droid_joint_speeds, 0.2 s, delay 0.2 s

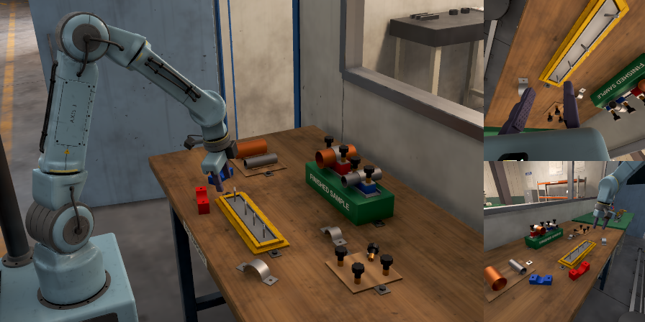R joints -31 14 -26 123 6 39 23, 474 70 178, 20 8 -98, 62 76 19, 47. Torso joints 530. Base. Camera 102 -1126 774, 30 86 -41, 93 -35 -6

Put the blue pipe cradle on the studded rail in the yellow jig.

[-0.56, 0.26, -0.27, -0.04, 0.83, -0.33, 1.10, 0.35, 0.002, 0.000, 0.000, 0.00]
